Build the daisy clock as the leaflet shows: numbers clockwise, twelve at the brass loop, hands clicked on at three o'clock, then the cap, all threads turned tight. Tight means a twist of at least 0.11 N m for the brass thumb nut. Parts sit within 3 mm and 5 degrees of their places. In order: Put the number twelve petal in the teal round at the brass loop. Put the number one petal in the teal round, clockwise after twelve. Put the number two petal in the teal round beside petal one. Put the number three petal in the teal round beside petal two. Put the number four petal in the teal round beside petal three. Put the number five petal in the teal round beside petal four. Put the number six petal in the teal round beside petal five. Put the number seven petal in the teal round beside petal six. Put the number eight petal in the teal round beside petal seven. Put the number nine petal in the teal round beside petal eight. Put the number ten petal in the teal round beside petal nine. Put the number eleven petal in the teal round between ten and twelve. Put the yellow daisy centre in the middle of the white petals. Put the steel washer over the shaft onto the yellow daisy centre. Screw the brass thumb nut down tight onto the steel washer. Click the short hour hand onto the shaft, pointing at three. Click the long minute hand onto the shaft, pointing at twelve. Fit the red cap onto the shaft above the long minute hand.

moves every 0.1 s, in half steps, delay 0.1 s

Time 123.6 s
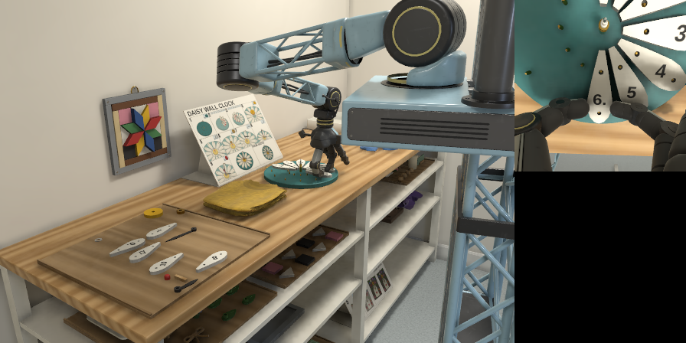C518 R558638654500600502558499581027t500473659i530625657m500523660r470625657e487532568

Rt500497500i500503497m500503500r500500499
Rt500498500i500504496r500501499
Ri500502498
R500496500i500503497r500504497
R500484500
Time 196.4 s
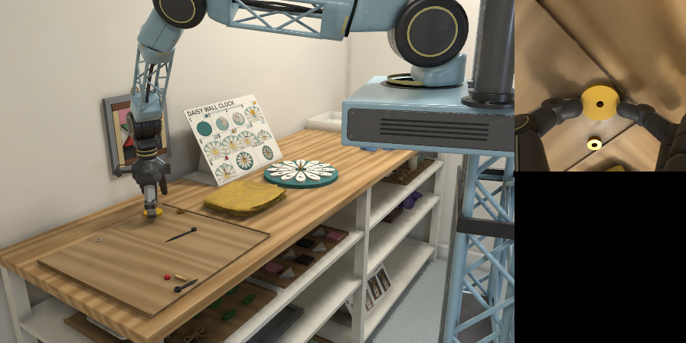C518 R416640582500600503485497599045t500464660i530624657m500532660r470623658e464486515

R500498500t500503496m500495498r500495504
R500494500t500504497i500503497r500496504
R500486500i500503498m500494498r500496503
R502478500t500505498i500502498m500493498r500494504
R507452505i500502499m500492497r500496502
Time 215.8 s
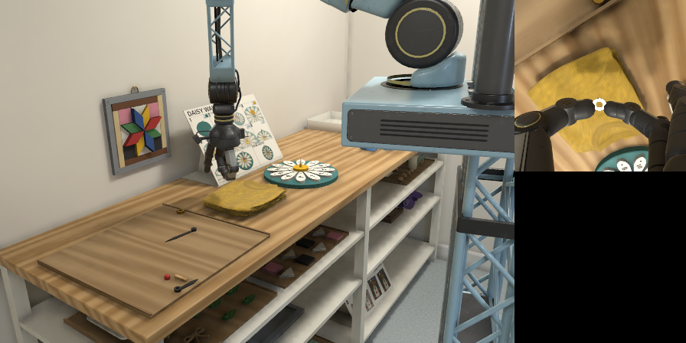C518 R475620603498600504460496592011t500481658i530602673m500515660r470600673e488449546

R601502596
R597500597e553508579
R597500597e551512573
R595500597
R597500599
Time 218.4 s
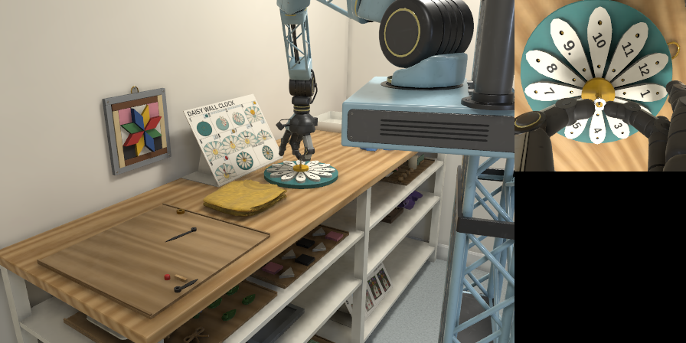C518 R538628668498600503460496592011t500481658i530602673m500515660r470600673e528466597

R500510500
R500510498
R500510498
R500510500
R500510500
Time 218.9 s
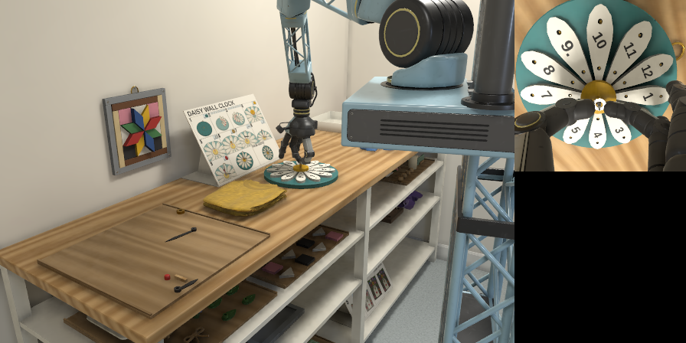C518 R537631668498600503460496592011t500481658i530602673m500515660r470600673e528468598

R500510500
R500508500
R500508500
R500508500
hold
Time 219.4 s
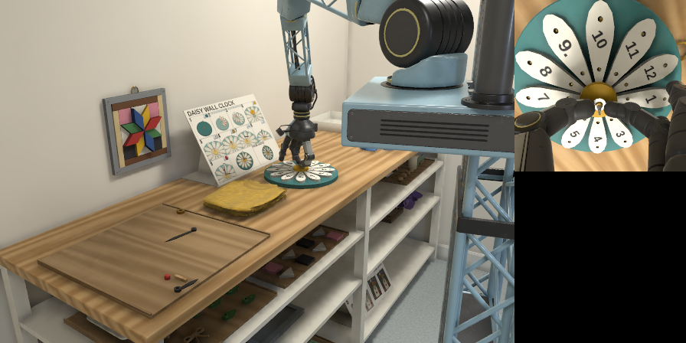C518 R538633668498600503460496592011t500481658i530602673m500515660r470600673e528470598

R500504500
hold
hold
hold
Ri500499500m500496498
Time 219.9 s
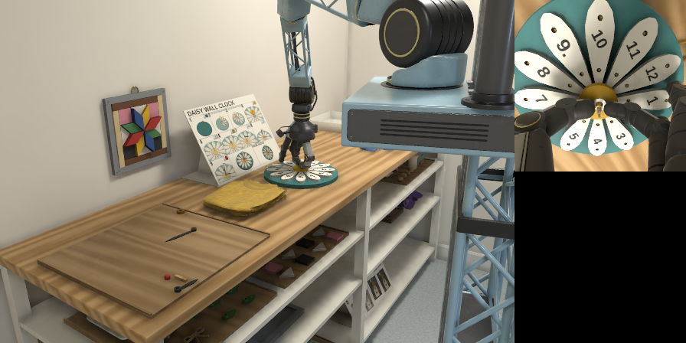C518 R538634668498600503460496592011t500481658i530601674m500515660r470600673e528471599

Rt500501499m500499499
Rt500499500i500501500m500501500
Ri500501500
Rt500498500m500501500
Rt500497500i500508495m500504500r500509495
Rt500495500i500514491m500506500r500517490
Rt500497500i500518488r500519488
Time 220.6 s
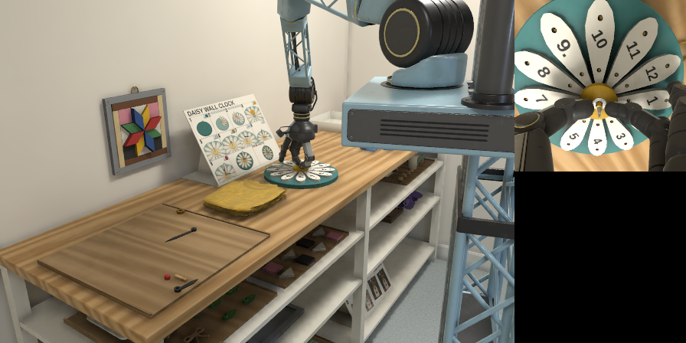C518 R538634668498600503460496592017t500478658i530608670m500518660r470607670e528471599

Ri500514490r500515489
Ri500510492r500509493
R500498498r500506495
R500486498i500503497
R500470498i500502498
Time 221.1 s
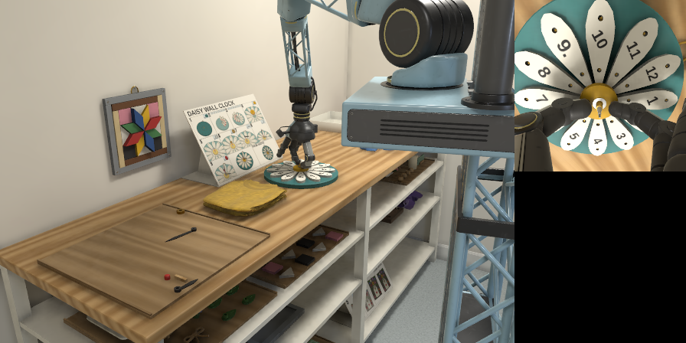C518 R538634668498600503460496592022t500476658i530623658m500522660r470623658e528471599

R495440495r500501499e485458474
R487418486i500503497e478438462
R460426455500498498500e467432449
R434454424500496498500e458440441
R413482403498494498500i500504496e447456439
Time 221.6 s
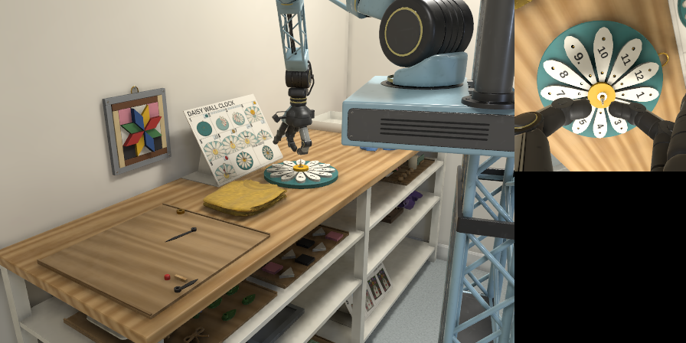C518 R532619662498600504460496591022t500476658i530622659m500522660r470624657e525458592

R408494398498492498500e445466440
R411500400498492498500e445472440
R411502400500492500500e445478440
R407500404500490500500
R404500405498490500500
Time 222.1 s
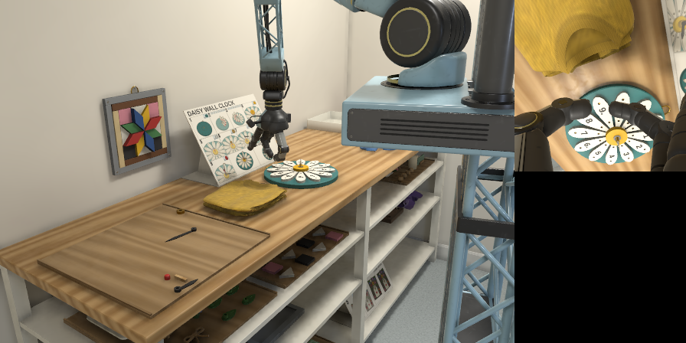C518 R509617636498600504454496589022t500476658i530622659m500522660r470624657e512449576

R402502407498490500500
R399500412500492500500
R396500417500492500500
R392500420500490500500e436508417
R391500422498490498500e438512416
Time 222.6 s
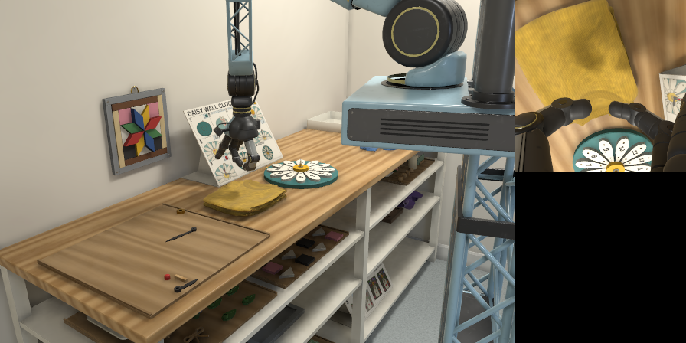C518 R483618614498600503447496585022t500476658i530622659m500522660r470624657e498446559

R389500424498492498500e440516416
R388502429500492500500e445518421
R388506429500492500500e450524422
R388514431500492500500e451532426
R393524432500494502500e452542432
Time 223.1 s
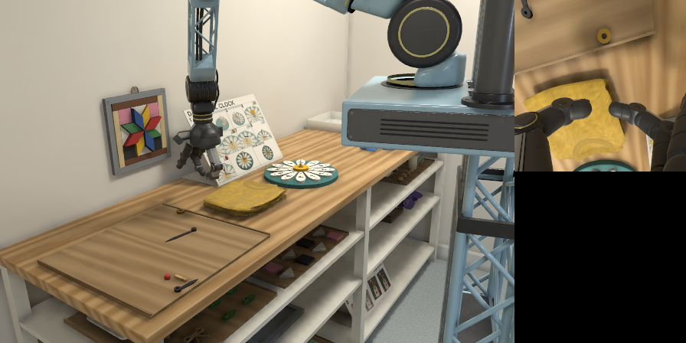C518 R454618595499600502441497580022t500476658i530622659m500522660r470624657e483451537

R411546442500494502500e456556454
R435564458
R465562480
R487546495
R500524500
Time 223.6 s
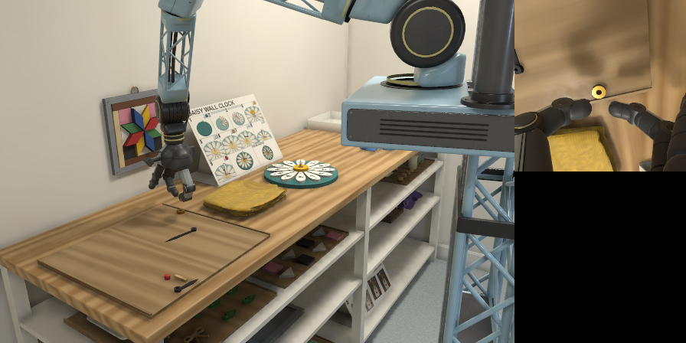C518 R437631584499600503438497578022t500476658i530622659m500522660r470624657e472465526

hold
hold
R500498502
hold
hold
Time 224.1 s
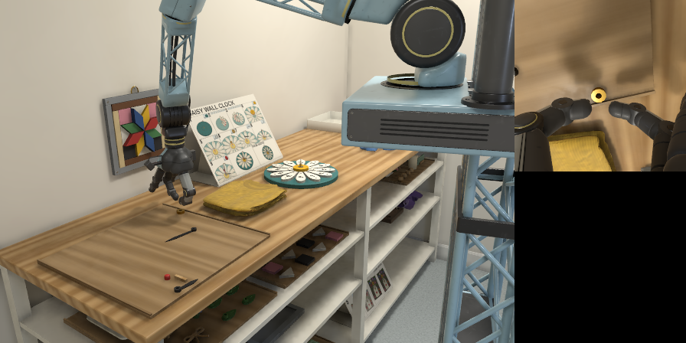C518 R437633584498600503438497578022t500476658i530622659m500522660r470624657e472467528

hold
R500500502
hold
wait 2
R502508498500492500500t500497500m500502500
R502518498500486500500
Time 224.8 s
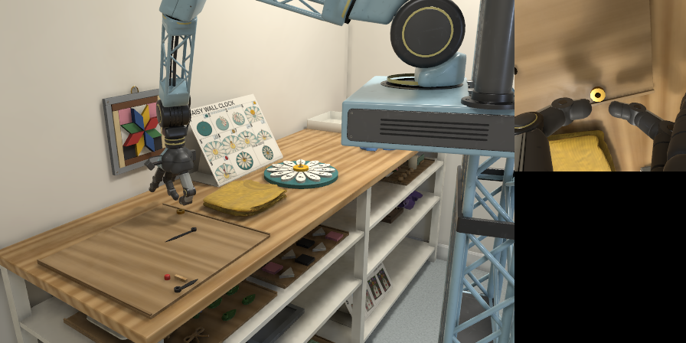C518 R437633584498600503438497578022t500476658i530622659m500522660r470624657e472467528

R502528498500486500500t500498500m500502500
R502530498500488500500
R502526500500492500500
R500518500
R500510500
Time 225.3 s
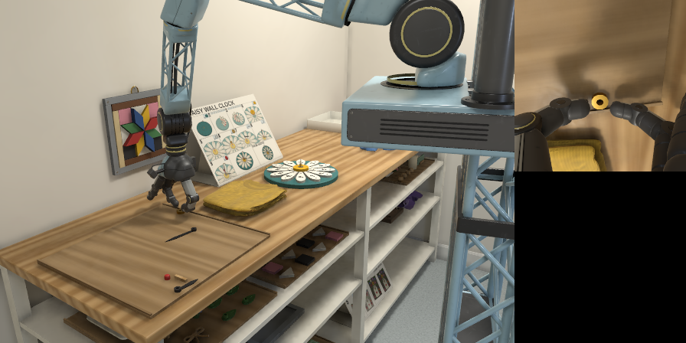C518 R437639584498600502430497571026t500474658i530622659m500524660r470624657e472471531

hold
hold
hold
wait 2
R500500498
hold
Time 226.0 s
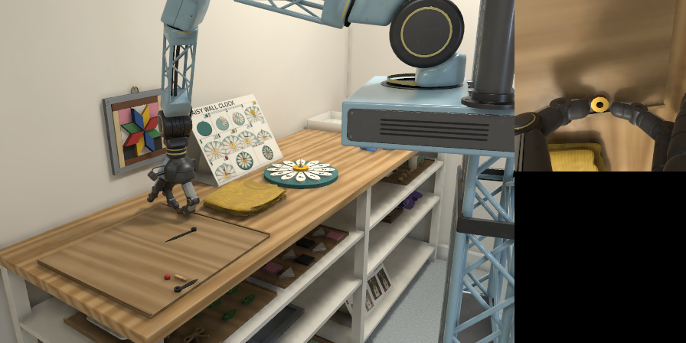C518 R437641584498600502430497571026t500474658i530622659m500524660r470624657e471472532

hold
hold
Rt500505500i500503498m500496500
Rt500506500m500495500
Rm500495500
Rt500504500m500495500
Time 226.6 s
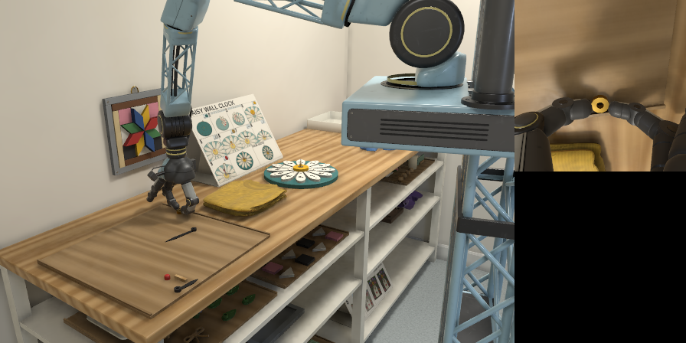C518 R437641583498600502430497571019t500478658i530624658m500520660r470624657e471472532

Rt500503500m500496500
Rt500500499i500499501m500496498r500499501
Rt500503497i500493506m500491495r500493506
Rt500505496m500488493
Rt500506496i500492506r500492506
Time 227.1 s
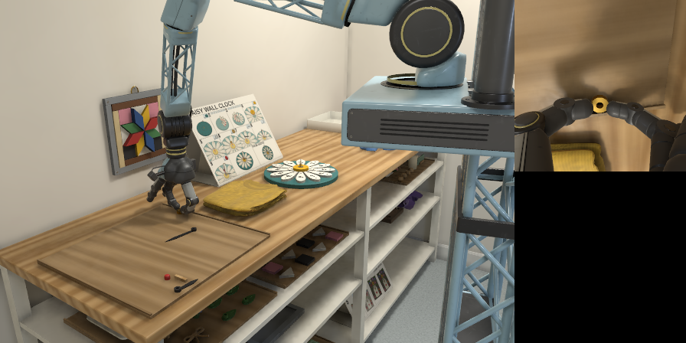C518 R437641583498600502430497571017t500478658i530620661m500518660r470620661e471472532

R500498500t500508496i500492506m500488494r500492506
R500496500i500492506r500492506
R500494500i500492505r500492505
R500488500i500492505r500492505
R500482500i500492505r500492505
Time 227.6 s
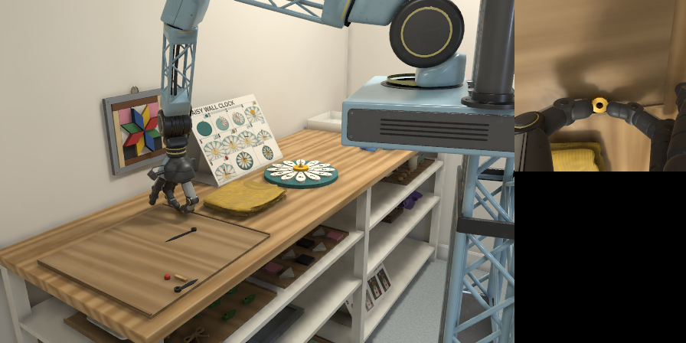C518 R437640583498600502430497571017t500478658i530609668m500518660r470609668e472471532

R502460502500496500500i500492505r500492505
R507430507500492500500i500492505r500492505
R525410522500486500500i500493504r500493504
R553414542500478500500e544422526
R576438564500468500500
